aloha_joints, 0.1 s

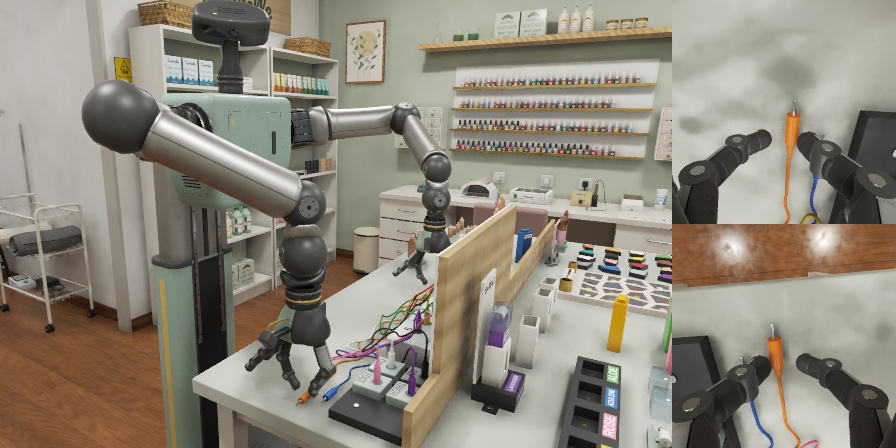R joints 103 50 -126 104 -62 2 -37, 499 -310 877, 0 0 -100, -100 1 0, 19, tips 0 -19 145, 23 103 129, 0 18 147, -23 103 129. L joints 102 49 -126 104 -62 1 -37, 499 304 877, 0 -1 -100, 100 -1 0, 20, tips 0 20 145, 23 -102 129, 0 -18 146, -23 -99 132. Torso joints 768. Base. Camera 915 -890 1323, -51 83 -23, 85 53 1
[1.787, 0.860, -2.192, 1.822, -1.088, 0.026, -0.654, 0.16, 0.000, 0.020, 0.145, 0.023, -0.102, 0.129, 0.000, -0.018, 0.146, -0.023, -0.099, 0.132, 1.797, 0.866, -2.207, 1.817, -1.083, 0.033, -0.650, 0.15, 0.000, -0.019, 0.145, 0.023, 0.103, 0.129, 0.000, 0.018, 0.147, -0.023, 0.103, 0.129, 0.768, 0.000, 0.000, 0.000]

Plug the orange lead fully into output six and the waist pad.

[1.777, 0.858, -2.196, 1.815, -1.077, 0.019, -0.659, 0.15, 0.000, 0.020, 0.145, 0.023, -0.102, 0.129, 0.000, -0.018, 0.146, -0.023, -0.103, 0.128, 1.755, 0.876, -2.164, 1.805, -1.100, 0.012, -0.666, 0.15, 0.000, -0.020, 0.145, 0.023, 0.103, 0.129, 0.000, 0.018, 0.147, -0.023, 0.103, 0.129, 0.764, 0.000, 0.000, 0.000]
